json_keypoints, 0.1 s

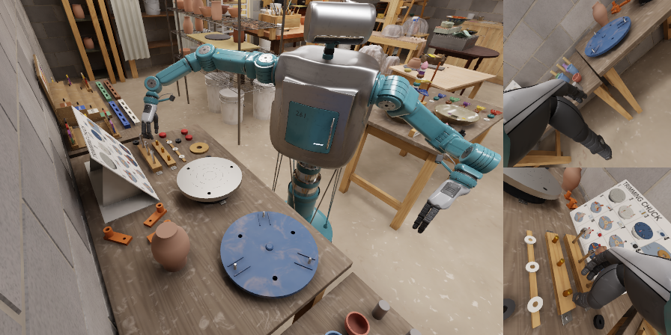R 359 -673 83, -1 0 -100, 96 27 -1, 38, tips 15 20 124, 24 73 125, 6 74 125. L 319 460 114, 0 0 -100, -92 39 0, 96, tips 15 12 123, 21 -106 124, 4 -106 125. Base. Camera 1059 223 706, -70 -37 -61, -48 87 3
{"right": {"points": [359.5, -672.8, 203.4, 330.8, -680.8, 83.6, 386.8, -665.2, 83.3], "thumb": [15.2, 20.3, 124.4], "index": [23.7, 73.3, 125.2], "middle": [6.1, 73.6, 125.3]}, "left": {"points": [319.0, 459.6, 233.7, 266.0, 482.2, 113.5, 372.9, 437.1, 113.9], "thumb": [15.1, 12.0, 123.1], "index": [21.2, -105.6, 124.2], "middle": [4.1, -106.2, 125.3]}, "base": [0.0, 0.0, 0.000]}

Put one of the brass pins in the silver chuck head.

{"right": {"points": [355.6, -672.2, 196.4, 331.4, -679.0, 76.6, 378.4, -665.8, 76.3], "thumb": [15.2, 25.3, 124.4], "index": [23.7, 69.3, 125.2], "middle": [6.1, 68.6, 125.3]}}
